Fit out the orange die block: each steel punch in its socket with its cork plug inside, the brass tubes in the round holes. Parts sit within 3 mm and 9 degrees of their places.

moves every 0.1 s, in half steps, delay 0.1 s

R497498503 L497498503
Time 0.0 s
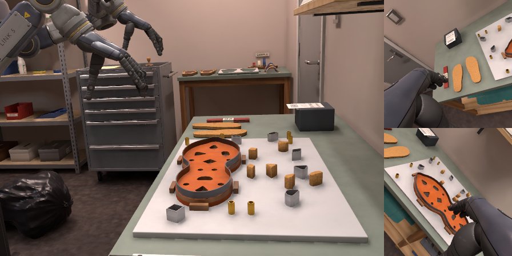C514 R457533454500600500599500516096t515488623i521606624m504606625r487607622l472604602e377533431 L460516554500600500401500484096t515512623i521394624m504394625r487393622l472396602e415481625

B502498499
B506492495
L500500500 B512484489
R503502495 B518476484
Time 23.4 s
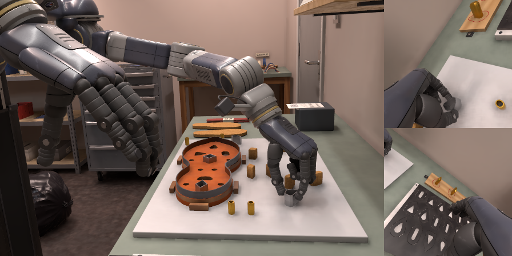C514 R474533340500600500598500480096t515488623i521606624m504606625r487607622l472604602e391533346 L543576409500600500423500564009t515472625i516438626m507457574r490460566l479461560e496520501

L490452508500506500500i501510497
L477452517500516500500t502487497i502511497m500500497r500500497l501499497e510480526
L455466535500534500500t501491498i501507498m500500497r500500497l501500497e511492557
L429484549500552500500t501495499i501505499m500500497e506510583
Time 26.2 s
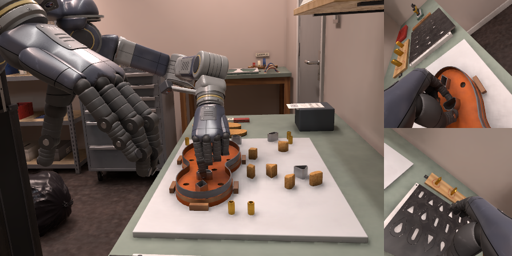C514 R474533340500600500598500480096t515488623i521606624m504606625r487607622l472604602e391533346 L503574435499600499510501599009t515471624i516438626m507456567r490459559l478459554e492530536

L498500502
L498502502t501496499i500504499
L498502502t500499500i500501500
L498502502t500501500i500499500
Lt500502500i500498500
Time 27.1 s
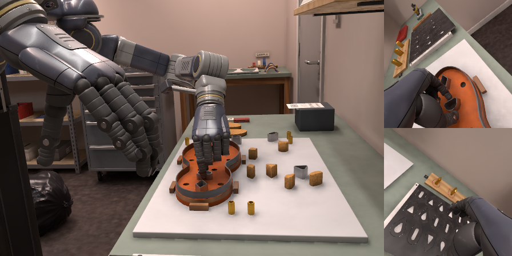C514 R474533340500600500598500480096t515488623i521606624m504606625r487607622l472604602e391533346 L504572435499600499510501599015t515475625i516434626m507456567r490459559l478459554e492529536

L515474550500506500500t500501500i500496500m500500505r500500504
L524484581500510500500m500501503r500500502l501501503
L533494601500512500500m499500502r500500502
L536500613500514500500m499500502r500500502l500500502e469502562
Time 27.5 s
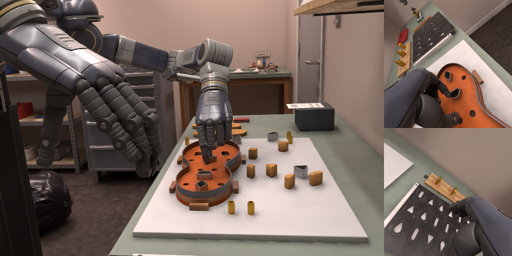C514 R474533340500600501598500480096t515488623i521606624m504606625r487607622l472604602e391533346 L508567448500600499515501599018t515476624i516430626m507457572r490458563l479461557e488529547

L538500616502516500500i499500500e468496560
L538498616502516500500m500500501r500501501l500500501e470498550
L538498616500516500500r500501501e471498543
L538500616500516500500e475494536
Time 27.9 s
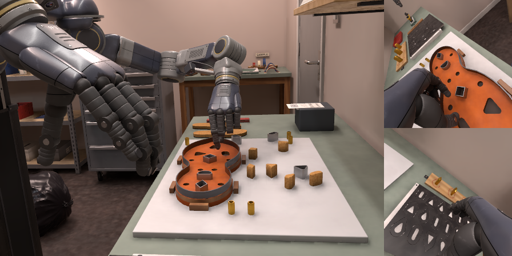C514 R474533340500600500598500480096t515488623i521606624m504606625r487607622l472604602e391533346 L516567474500600499527501596019t515477624i515429626m506457574r490459565l479461559e481528560

L538500616502516500500r500501501e480490531
L536500613502514500500e487486523
L533500603502514500500e491486516
L528504588502512500500e498486509
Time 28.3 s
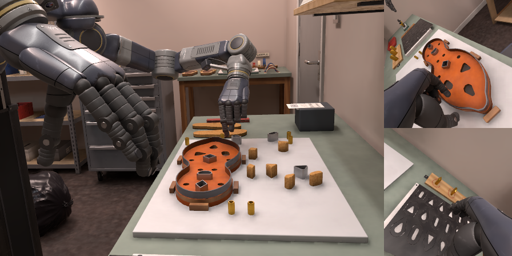C514 R474532340500600500598500480096t515488623i521606624m504606625r487607622l472604602e391533346 L525567499500600499538501593019t515477625i515429626m506457574r490460566l479461559e476526566

L521510567500510500500e501490504
L513518540
L503522516502502500500
L499516504
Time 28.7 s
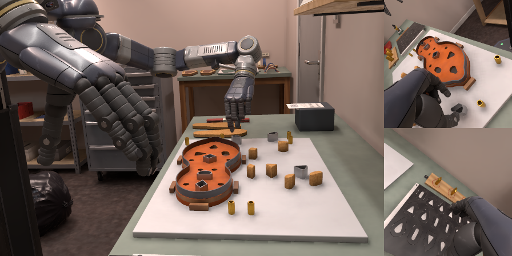C514 R474533340500600500598500480096t515488623i521606624m504606625r487607622l472604602e391533346 L529570511500600499543501590019t515477625i515429626m506457574r490460566l479461559e476526567

hold
hold
hold
hold
L498510500
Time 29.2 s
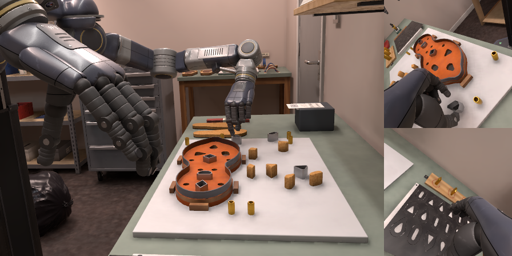C514 R474533340500600500598500480096t515488623i521606624m504606625r487607622l472604602e391533346 L529572511500600500543500590019t515477625i515429626m506457574r490460566l479461559e476526567

L498520500
L498520500
L498516500t500495500i500506500
L498510500i500507500
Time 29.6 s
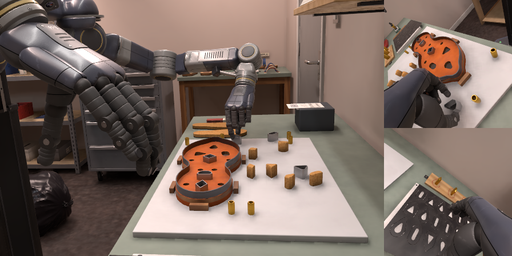C514 R474533340500600500598500480096t515488623i521606624m504606625r487607622l472604602e391533346 L529576511500600500543500590019t515477625i515429626m506457574r490460566l479461559e476528566

L498506500t500495500i500507500
Lt500495500i501508500
Lt500496500i501507500
Lt500498500
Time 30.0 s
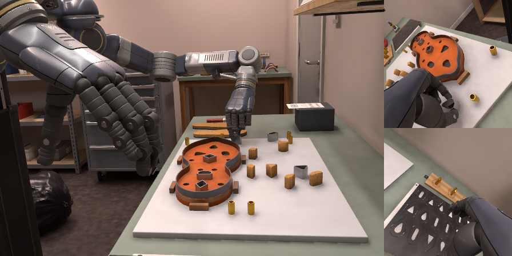C514 R474533340500600500598500480096t515488623i521606624m504606625r487607622l472604602e391533346 L529577511500600500543500590009t515471625i515437626m506457574r490460566l479461559e476529566

Lt500496499i500506498
L498496502t501491497i501509496m500500497r500500497l500499498
L498482502t501487496i502512495l501500497
L498466500i502511496m500500497r500500497l501499497
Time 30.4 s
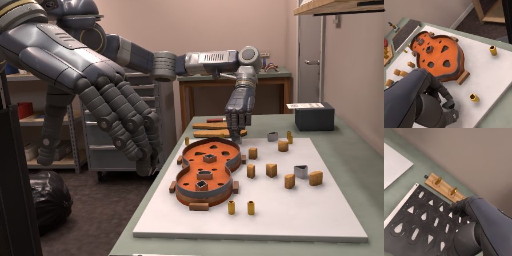C514 R474533340500600500598500480096t515488623i521606624m504606625r487607622l472604602e391533346 L529576511500600500543500590008t515471625i515439626m506457573r490460565l478461558e476528566

L495456497500492500500t501486497i502512497m500500497r500500497l501499497e500480510
L492456494500482500500t501487497m500500497r500500497
L488470490500464500500m500500497r500500497l500500498
L484484483500444500500i502513496m500500497r500500497l500500498
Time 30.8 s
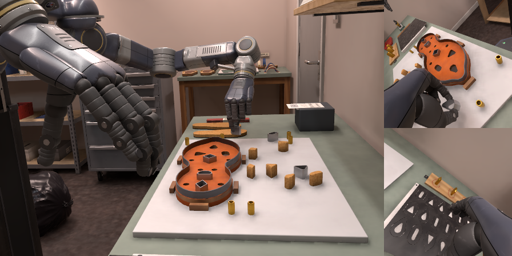C514 R474533340500600500598500480096t515488623i521606624m504606625r487607622l472604602e391533346 L528568510500600500534500594008t515470625i516439626m506456569r490460561l479460555e473526570

L481492480500432500500e447518537
L478494476498426500500m500500497r500499497l500499498e443512537
L476496475498422500500e445514531
L476498475500420500500m500500497l500499498
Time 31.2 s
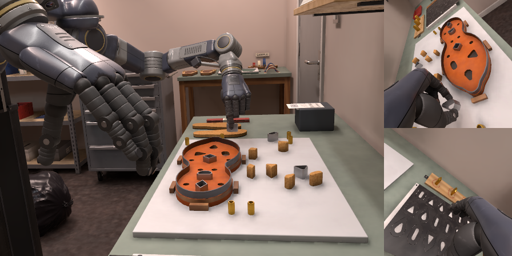C514 R474532340500600500598500480096t515488623i521606624m504606625r487607622l472604602e391533346 L524566505500600500482500598008t515470625i516439626m506456566r490460558l479459552e461530577

L476498475500422500500
L478498474500422500500m500499498r500499499l500499499
L478500474500422500500
L478500474500422500500
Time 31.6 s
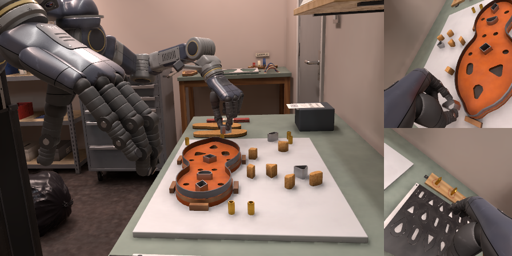C514 R474533340500600500598500480096t515488623i521606624m504606625r487607622l472604602e391533346 L519566500500600501430499571008t515470625i516439626m506456563r490459557l478458551e456531579

L478498474498420500500r499498499
L478500476498420498500
L480502476500424498500
L481504478502428500500e573516430
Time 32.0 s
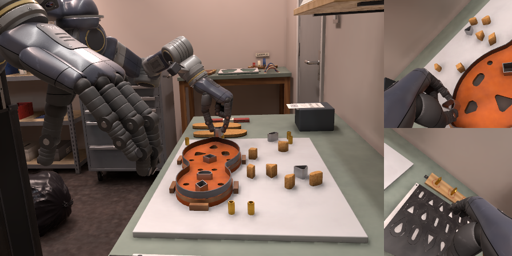C514 R474533340500600500598500480096t515488623i521606624m504606625r487607622l472604602e391533346 L515566494500600499402500520008t515470625i516439626m506455563r490457556l478458551e466536570

L484506483502440500500
L487512489500454500500
L492520494500472502500
L496524499
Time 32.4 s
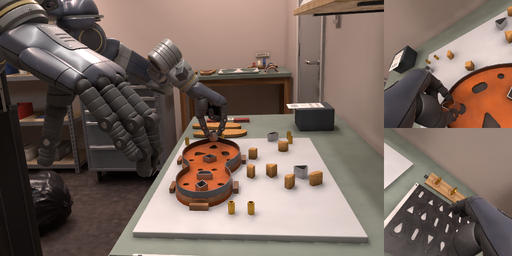C514 R474533340500600500598500480096t515488623i521606624m504606625r487607622l472604602e391533346 L512568489501600499402501479008t515470625i516439626m506455563r490457556l478458551e475540559

L498516502
L499506504500500500500
L498500502
hold
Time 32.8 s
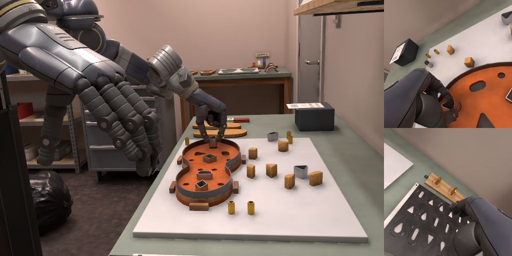C514 R474533340500600500598500480096t515488623i521606624m504606625r487607622l472604602e391533346 L512571490500600500403500477008t515470625i516439626m506455563r490457556l478458551e474541559

hold
L498500502502498500500
L500500502503494497500
L500500502503496497500
L498502502
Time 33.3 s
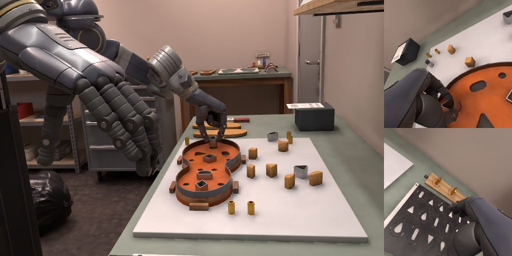C514 R474533340500600500598500480096t515488623i521606624m504606625r487607622l472604602e391533346 L512571490501600501403502475008t515470625i516439626m506455563r490457556l478458551e475541557

L498504502t502488497
L498506502
L498508502
L498508502
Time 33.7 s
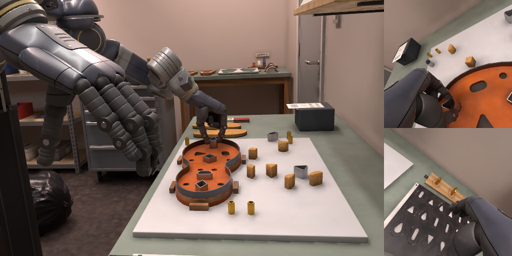C514 R474533340500600500598500480096t515488623i521606624m504606625r487607622l472604602e391533346 L512573490501600502403502475008t516470625i516439626m506455563r490457556l478458551e475541558

hold
hold
hold
L498502500
Lt501491497i501509497
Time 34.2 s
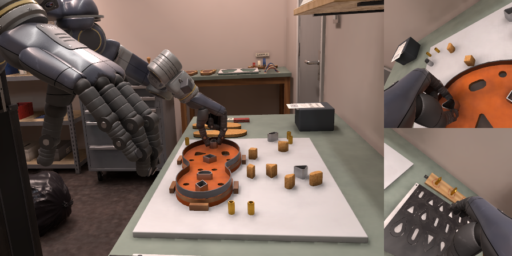C514 R474533340500600500598500480096t515488623i521606624m504606625r487607622l472604602e391533346 L512574490501600502403502475008t516470625i516439626m506455563r490457556l478458551e474542558

L498502502t500497499i500503499
L498502502t500501500i500499500
Lt500502500i500498500
L498496502t500503500i500497500e504492501
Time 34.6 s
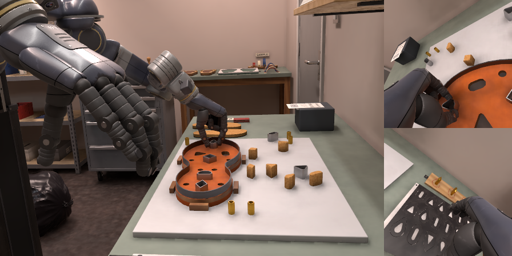C514 R474533340500600500598500480096t515488623i521606624m504606625r487607622l472604602e391533346 L512574490501600502403502475010t516472625i516438626m506455563r490457556l478458551e474542558

L498480502t500504500i499496500e512486497
L501466504500502500500t500505500i500493500m500502503r500502504l500502504e512484499
L521468512502516502500t500502500i500495499m500501507r500501504l500501503
L544476523504536501500m500501505r500502507l501502506
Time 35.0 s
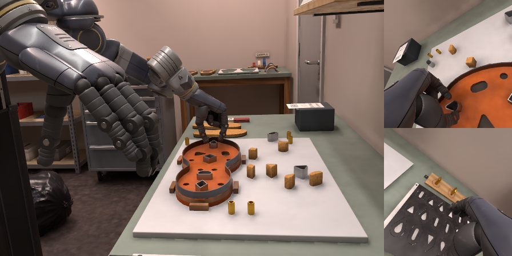C514 R474533340500600500598500480096t515488623i521606624m504606625r487607622l472604602e391533346 L513570490501600502403502477017t516476625i515432626m506456564r490458558l478459552e476538559

L568488536508554500500t500499500m500500506r500500504l501500503
L586496544510566500500t499499500m500500502r500500504l500500503
L593498551510574500500i499501500m500500502r500500502l500500502e467454555
L596500552510576498500m500500502r500500502
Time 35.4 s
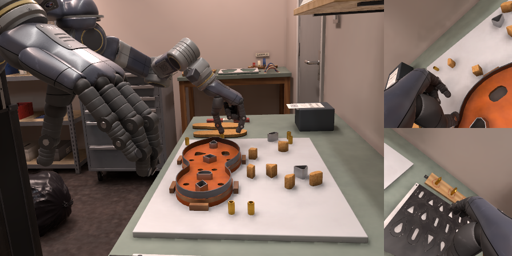C514 R474533340500600500598500480096t515488623i521606624m504606625r487607622l472604602e391533346 L529568498502600509402500520017t515476625i515430625m506457571r490459563l478460557e469529571

L591500547507572496500i500501500
L581498543507566494500m500500502r500500501l501500501e505462511
L573500541504558491500m500500502r500501501e511472502
L563506535504550491500m500499502
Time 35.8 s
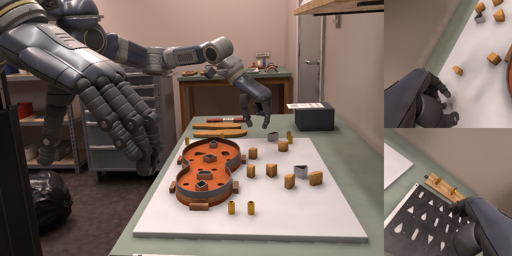C514 R474533340500600500598500480096t515488623i521606624m504606625r487607622l472604602e391533346 L549568509510599513425499567017t515476625i515431625m507457573r490459565l478460558e469522574

L542516523503534495500r500501501l500501501
L519524512502518498500
L505518503
L498506500
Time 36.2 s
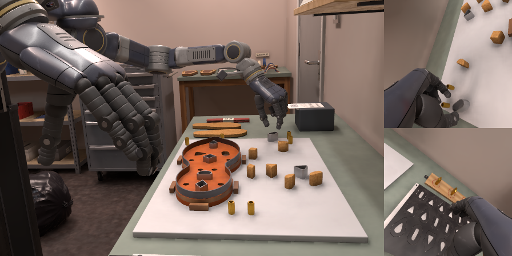C514 R474533340500600500598500480096t515488623i521606624m504606625r487607622l472604602e391533346 L557571513516598511441500581017t515476625i515431625m507456574r490460566l478461560e471524572

hold
hold
L498510500500502500500
L496520501
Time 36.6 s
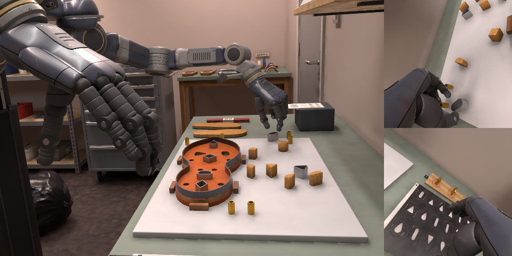C514 R474533340500600500598500480096t515488623i521606624m504606625r487607622l472604602e391533346 L557572513516598511442500581017t515476625i515431625m507456574r490460566l478461560e471525572

L496520501
L498514502t500495500i500503500
L498510502i500504500
L498506500t500495500i500504500
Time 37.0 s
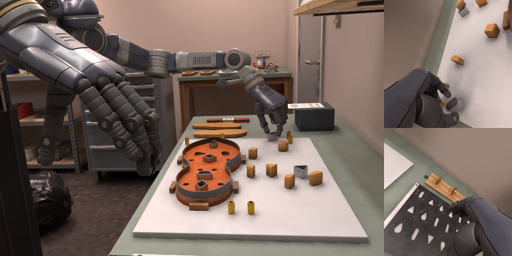C514 R474533340500600500598500480096t515488623i521606624m504606625r487607622l472604602e391533346 L557576513516598511442500582014t515473625i515432625m507456574r490460566l478461560e470527572

Lt500495500i500504500
Lt500496500i500504500
Lt500495500i500504500
Lt500500499i500505500
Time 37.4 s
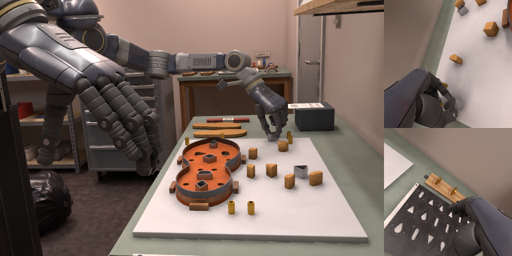C514 R474533340500600500598500480096t515488623i521606624m504606625r487607622l472604602e391533346 L557577513516598511442500582007t515469625i515437625m507456574r490460566l478461560e470527571

L498496500t500497499i500503499
L498484500t501492498i501507498m500500498r500500498l501500498
L498468500t501487496i501509496m500500497r500500497e505478505
L493456497500498500500i501510497l501499497
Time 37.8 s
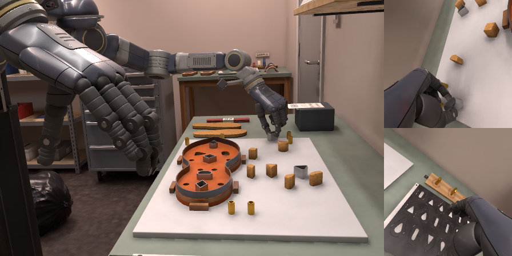C514 R474533340500600500598500480096t515488623i521606624m504606625r487607622l472604602e391533346 L557575513516598511442500582006t515468624i515438625m507456573r490460565l479461559e471525572

L486452491500492500500t501488497i502511497m500500497r500500497
L467466471500476500500m500500497r500500497l501499497
L447482448500462500500m500500497
L432494433500452500500m500500497r500500497l500500498e511514485
